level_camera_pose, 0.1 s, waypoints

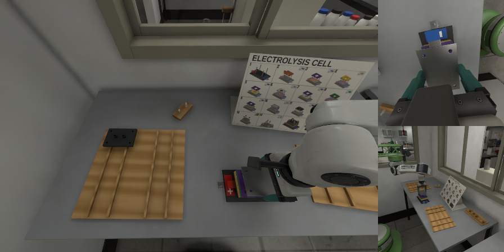R 230 418 64, 0 100 0, 1 0 -100, 84. Base. Camera 528, 0 85 52, 100 0 0
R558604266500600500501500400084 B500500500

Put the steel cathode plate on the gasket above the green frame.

R557608266500600500501500400074 B500499500
